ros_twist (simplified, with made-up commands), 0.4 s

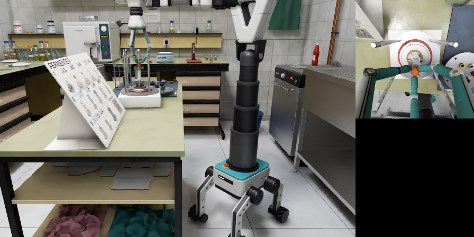R 536 -260 1034, 1 0 -100, -90 -43 -1, 18, tips 0 -15 199, 13 8 200, -14 7 200. Base. Camera 1223 870 1157, -61 -74 -30, -77 64 0

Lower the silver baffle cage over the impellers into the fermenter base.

twist: {linear: {x: 0.000, y: 0.000, z: 0.000}, angular: {x: 0.00, y: 0.00, z: 0.00}}
gripper: {position: 0.028}
thumb: {thumb_x: 0.000, thumb_y: -0.010, thumb_z: 0.000}
index: {index_x: 0.007, index_y: 0.003, index_z: 0.000}
middle: {middle_x: -0.010, middle_y: 0.004, middle_z: 0.000}
cmd_vel: {linear: {x: 0.000, y: 0.000}, angular: {z: 0.000}}
